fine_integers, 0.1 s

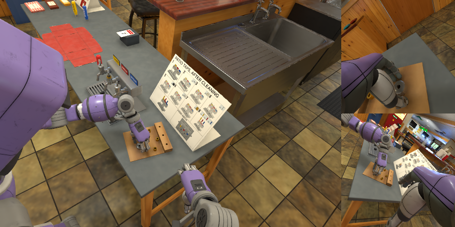R 478 -198 229, 8 16 -98, 48 86 18, 96, tips 15 -12 123, 21 106 124, 4 106 125, -12 107 122. L 518 131 19, 0 0 -100, -12 99 0, 46, tips 15 -16 125, 23 -77 126, 6 -78 125, -10 -40 66. Base. Camera 245 -324 857, 47 48 -75, 79 -61 10
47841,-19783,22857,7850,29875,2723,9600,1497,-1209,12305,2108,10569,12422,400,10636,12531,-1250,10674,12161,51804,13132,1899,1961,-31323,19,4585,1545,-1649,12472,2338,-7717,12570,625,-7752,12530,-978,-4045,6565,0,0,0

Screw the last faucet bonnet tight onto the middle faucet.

47832,-19785,22862,7850,29874,2724,9600,1497,-1208,12305,2109,10569,12422,400,10636,12531,-1250,10674,12161,51804,13139,1920,1964,-31322,20,3609,1542,-2066,12471,2338,-7117,12570,625,-7252,12530,-976,-4045,6575,-1,1,0
